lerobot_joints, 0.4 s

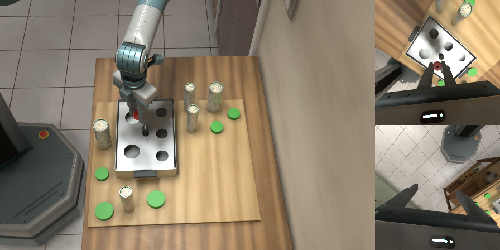R joints 111 58 -88 129 -69 98 -108, 441 -280 321, 0 0 -100, 0 100 0, 128. L joints 92 61 -94 117 -91 87 152, 527 341 163, 0 0 -100, 99 11 0, 27. Torso joints 738. Base. Camera 1124 -74 1252, -37 39 -85, 68 73 4
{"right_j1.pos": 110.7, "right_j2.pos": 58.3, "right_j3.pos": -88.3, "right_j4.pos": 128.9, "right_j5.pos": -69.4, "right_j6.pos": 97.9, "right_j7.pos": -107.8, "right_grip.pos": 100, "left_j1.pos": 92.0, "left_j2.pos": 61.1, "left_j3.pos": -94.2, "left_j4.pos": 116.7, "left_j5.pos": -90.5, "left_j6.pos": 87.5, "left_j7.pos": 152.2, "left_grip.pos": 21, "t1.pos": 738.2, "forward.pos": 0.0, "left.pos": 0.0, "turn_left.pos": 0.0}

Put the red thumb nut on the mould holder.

{"right_j1.pos": 110.5, "right_j2.pos": 58.4, "right_j3.pos": -88.4, "right_j4.pos": 129.1, "right_j5.pos": -69.6, "right_j6.pos": 97.8, "right_j7.pos": -107.7, "right_grip.pos": 100, "left_j1.pos": 89.8, "left_j2.pos": 60.4, "left_j3.pos": -95.7, "left_j4.pos": 113.2, "left_j5.pos": -93.1, "left_j6.pos": 84.6, "left_j7.pos": 160.5, "left_grip.pos": 0, "t1.pos": 740.3, "forward.pos": 0.1, "left.pos": -0.1, "turn_left.pos": 0.0}
